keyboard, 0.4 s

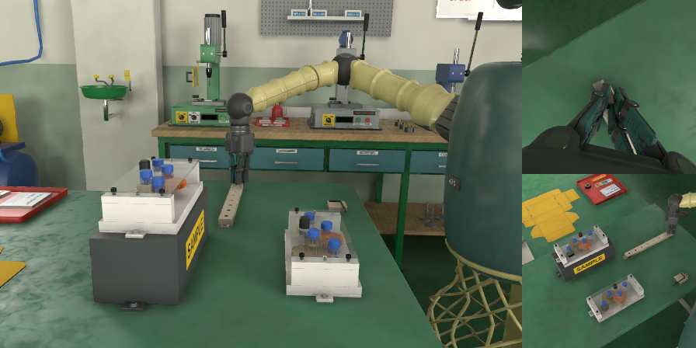R -64 382 1446, 0 100 0, 71 0 -70, 9. Base. Camera 1271, 0 25 97, 100 -2 0

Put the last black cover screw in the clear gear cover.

> d3 r37 s6 q1 x9
